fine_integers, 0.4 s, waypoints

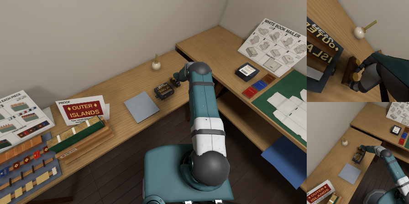R 751 -59 40, 6 -25 -97, 97 24 0, 20, tips 15 22 124, 15 72 126, 7 44 74. Base. Head -2 58. Camera 9 171 923, 53 -2 -85, -3 -100 0
75143,-5902,4043,18089,23034,-2323,2038,1489,2232,12436,1493,7179,12562,665,4359,7446,0,0,0,-338,10109

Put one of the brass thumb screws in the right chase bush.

75135,-5908,4043,17989,23053,-2369,812,1503,3020,12437,1498,6226,12574,662,4358,7454,-5,0,-3,-329,10110
